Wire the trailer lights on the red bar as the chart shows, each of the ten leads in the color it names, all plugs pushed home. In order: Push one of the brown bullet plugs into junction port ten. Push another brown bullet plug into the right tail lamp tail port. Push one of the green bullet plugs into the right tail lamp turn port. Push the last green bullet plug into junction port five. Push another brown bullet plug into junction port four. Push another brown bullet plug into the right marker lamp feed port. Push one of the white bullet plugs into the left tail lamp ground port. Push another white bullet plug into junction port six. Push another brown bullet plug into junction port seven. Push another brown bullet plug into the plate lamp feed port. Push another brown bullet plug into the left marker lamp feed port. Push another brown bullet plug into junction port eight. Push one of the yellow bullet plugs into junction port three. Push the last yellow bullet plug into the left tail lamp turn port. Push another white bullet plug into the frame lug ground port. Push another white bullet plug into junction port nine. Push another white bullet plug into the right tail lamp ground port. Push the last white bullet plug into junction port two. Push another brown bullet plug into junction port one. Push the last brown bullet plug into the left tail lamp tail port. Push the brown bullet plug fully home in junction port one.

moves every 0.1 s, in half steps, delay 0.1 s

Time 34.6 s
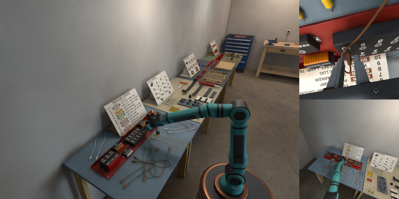C530 R483745545439570537448500414020

R545422418457510473500
R532438394443516464500
R517458375437520457500
R503478364441526454508
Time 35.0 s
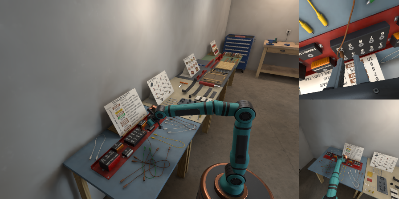C530 R490732531454586520441487420020

R496490356448532456500
R493496351455540460514
R491496347459544468500
R490498348460546473507
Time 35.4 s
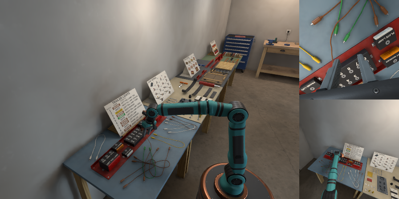C530 R489731506479598498422482440036

R489498347459546478500
R490502350453542478508
R490510354444540478500
R490520363439534475505
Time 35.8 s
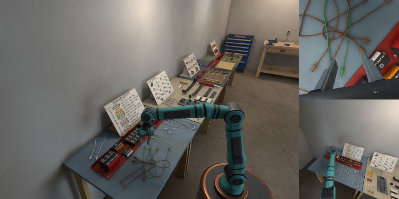C530 R487731479489597477407482468051

R491528373437528473500
R490536389439520471500
R493538404447516472500
R495540424458510476500
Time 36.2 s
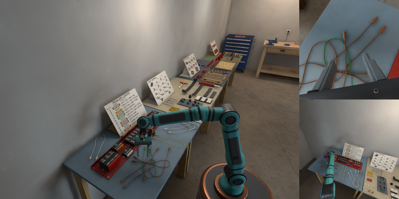C530 R485736457497584445401490489056

R497534440468506481500
R499526459480504487500
hold
hold
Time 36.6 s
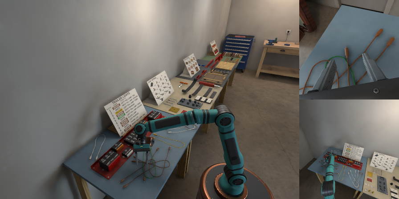C530 R485742447504572431400500494056

hold
hold
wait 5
R506514489500502500484
R511532475500504500468
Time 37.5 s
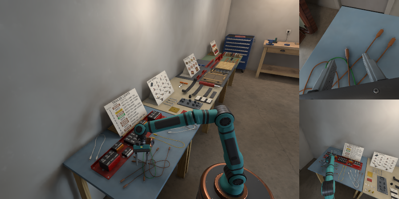C530 R485742447504572431400500495056

R516554460500506500500
R518566451500508500500
R516568451500508500500
R513562460
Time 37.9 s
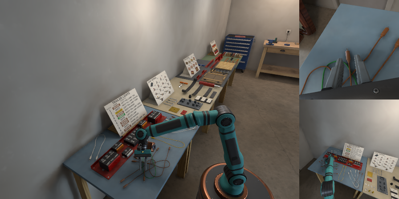C530 R487751441502572430400500498024

R510546473
R506534482
R504518491
hold
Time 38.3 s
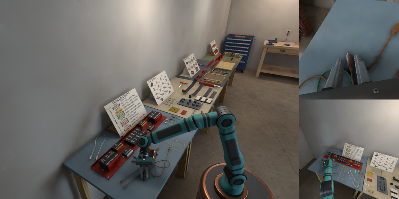C530 R488760435500572430400500500024

R502500499
hold
R502500499500500500476
hold
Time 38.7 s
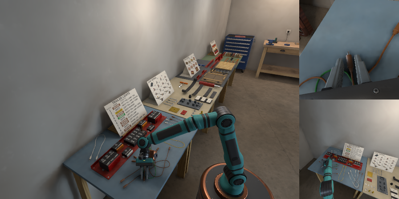C530 R488761435500572430400500500024

hold
hold
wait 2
R501476502
R502452506502500501500
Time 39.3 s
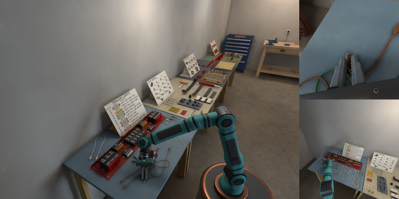C530 R488761435500572430400500500011

R503418520510498506500
R505400536518498512500
R510396566530494517500
R514408596539492519500
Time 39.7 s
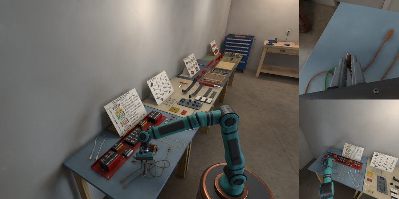C530 R489748439498576436400496499011

R519432623545490520500
R523454639549488519500
R523472648550486516500
R525480651547482515500
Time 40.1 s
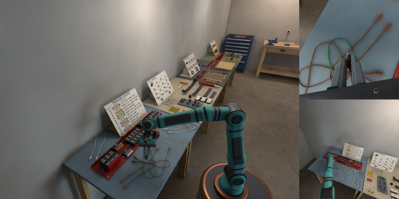C530 R492736461491590457402485490011

R526484654544480512500
R525484654542478510500
R527482655535478508500
R528484654531476507500
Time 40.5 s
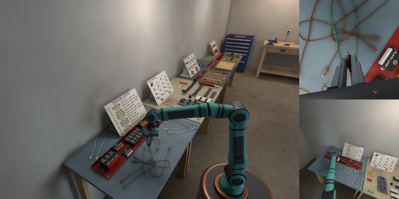C530 R496733488488597480405482474011

R527484653527476508500
R525484654525474509500
R526482654524474511500
R526484654524474514500
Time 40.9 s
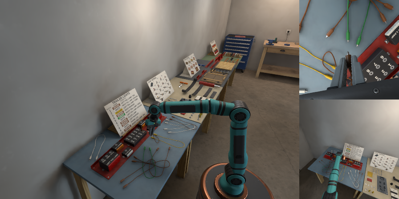C530 R500730515484599493411483457011

R528484653526476516500
R526484654529476519500
R526484653533478522500
R526482652538480526500
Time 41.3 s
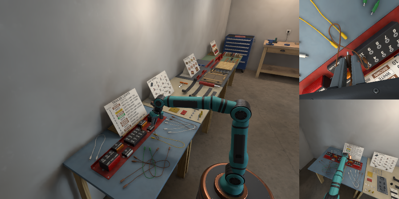C530 R504728542475597505421482441011

R524482651541482529500
R522486650544484529500
R515500649548486529500
R505518643549490527500
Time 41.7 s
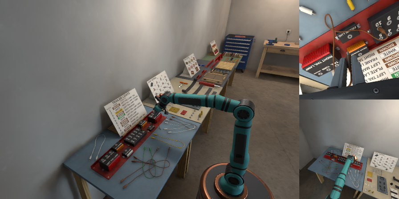C530 R508725569458588523431486429011

R487544616546492522500
R470566588539494518500
R456570562527496512500
R452558547518498508500
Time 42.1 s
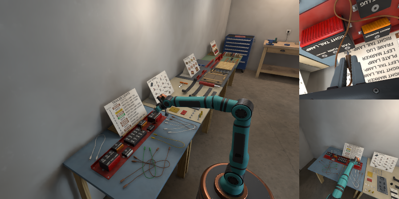C530 R505733589446573542436497423011

R457532536
R466514526
R481502515
hold
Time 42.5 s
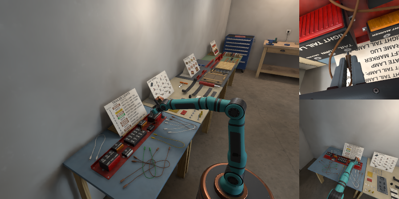C530 R498740596444570545436499423011

hold
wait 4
R503496497
hold
hold
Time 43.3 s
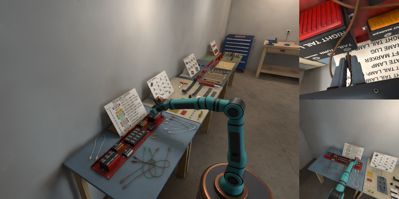C530 R497740597444569545436499423011

hold
R502498499
R500500500498502501500
R500504500
R502508499
R504510498
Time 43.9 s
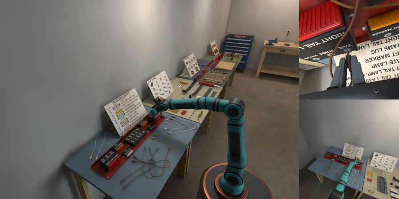C530 R497740597444570545436499423011

R504512498
R503516497
R501518497
R501520497
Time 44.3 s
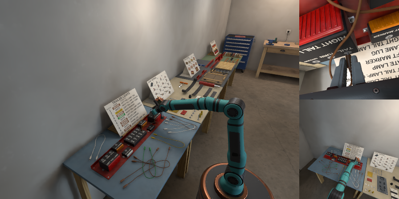C530 R497742597444569546436498423011

R501520497
hold
hold
R503504496
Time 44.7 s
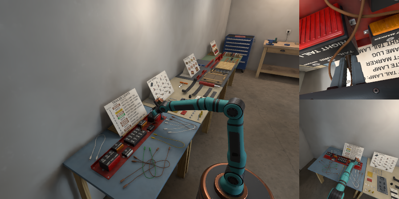C530 R497744597444568546436499423011

R503496496
hold
R503494496
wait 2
R503494496500500500510
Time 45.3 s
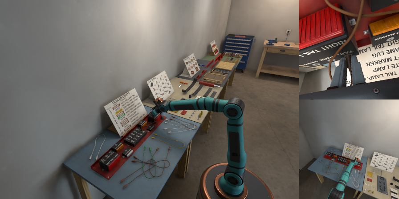C530 R497744597444570546436499424011

R503494496500500500509
hold
hold
R508490494
R521474484
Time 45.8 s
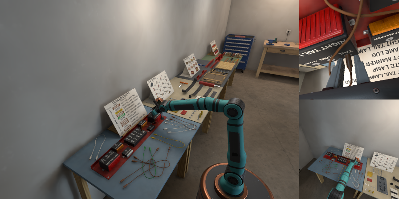C530 R497743596445570546436499424021

R537454465504496498500
R546438443508492494500
R546438419518482483500
R538446396529472469500
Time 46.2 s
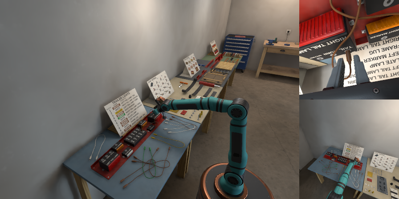C530 R502737591444569546437501422020

R524462382540460459500
R509480379543454452500
R499494380545450448500
R494498383545450446500
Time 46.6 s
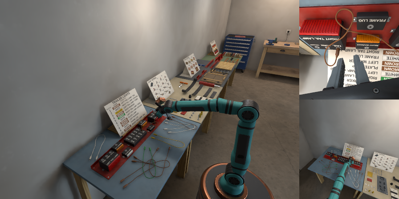C530 R507730572450571550458531414020

R493500387544448443500
R494498390542448442500
R493500393540446439500
R493500394538446439500
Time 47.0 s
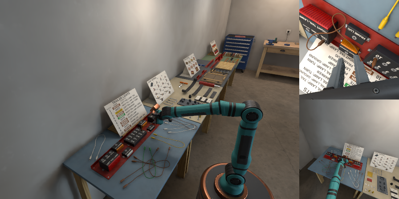C530 R505730552459572556501562421020

R493502394536446436503
R494500395534446436500
R491500395531446435500
R493502396530446435500
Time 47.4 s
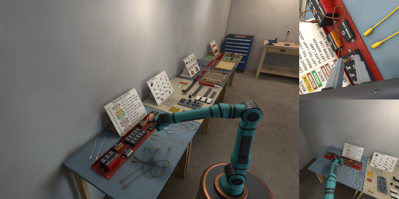C530 R504730533467573561550568446023

R492506391528446434500
R493512388525448432500
R491520388521450435500
R491528392518452438500
